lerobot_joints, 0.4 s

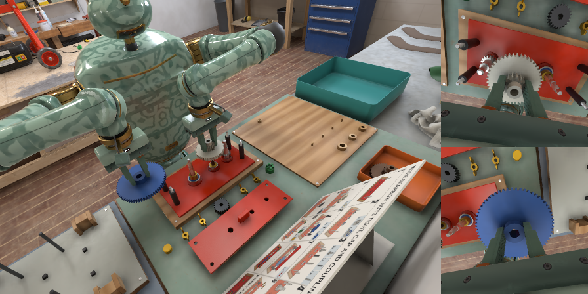R joints 119 51 -89 127 -112 116 39, 406 -191 161, 0 0 -100, 0 -100 0, 30. L joints 118 20 -95 114 -109 102 61, 408 33 125, 0 0 -100, 0 -100 0, 30. Torso joints 229. Base. Camera 878 -236 585, -63 41 -66, 63 77 -12
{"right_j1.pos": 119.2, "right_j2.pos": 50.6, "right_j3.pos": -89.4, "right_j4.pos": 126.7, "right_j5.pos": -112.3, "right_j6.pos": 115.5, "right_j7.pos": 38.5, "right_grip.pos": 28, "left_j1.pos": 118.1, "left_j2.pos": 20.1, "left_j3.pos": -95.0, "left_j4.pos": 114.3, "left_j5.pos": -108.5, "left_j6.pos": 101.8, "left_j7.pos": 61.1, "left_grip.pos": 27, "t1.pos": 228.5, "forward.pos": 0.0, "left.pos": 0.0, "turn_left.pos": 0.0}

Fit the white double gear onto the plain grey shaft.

{"right_j1.pos": 119.3, "right_j2.pos": 50.5, "right_j3.pos": -89.3, "right_j4.pos": 126.7, "right_j5.pos": -112.3, "right_j6.pos": 115.6, "right_j7.pos": 38.5, "right_grip.pos": 19, "left_j1.pos": 116.5, "left_j2.pos": 20.1, "left_j3.pos": -96.2, "left_j4.pos": 114.9, "left_j5.pos": -110.1, "left_j6.pos": 100.4, "left_j7.pos": 62.2, "left_grip.pos": 18, "t1.pos": 228.6, "forward.pos": 0.1, "left.pos": -0.2, "turn_left.pos": 0.0}
